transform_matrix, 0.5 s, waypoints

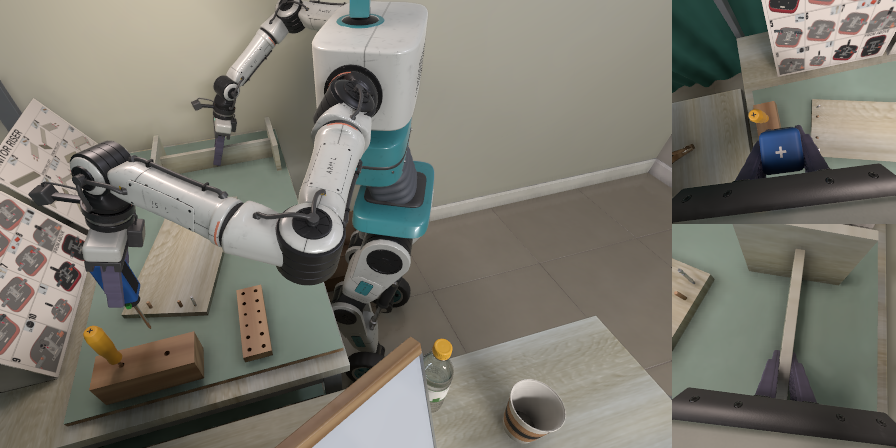R 597 -104 799, 30 17 -94, 50 -87 0, 16. L 390 568 998, 28 15 -95, 44 -90 -1, 42. Base. Camera -105 863 1534, 20 -69 -69, -97 -25 -4
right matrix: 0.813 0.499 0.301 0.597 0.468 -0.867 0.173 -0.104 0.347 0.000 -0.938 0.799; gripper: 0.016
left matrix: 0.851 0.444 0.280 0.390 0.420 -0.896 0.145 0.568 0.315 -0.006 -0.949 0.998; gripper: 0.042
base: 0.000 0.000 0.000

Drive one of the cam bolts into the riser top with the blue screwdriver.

right matrix: 0.814 0.499 0.297 0.596 0.466 -0.867 0.177 -0.104 0.346 -0.006 -0.938 0.799; gripper: 0.000
left matrix: 0.885 0.367 0.285 0.479 0.349 -0.930 0.113 0.512 0.307 0.000 -0.952 0.997; gripper: 0.032
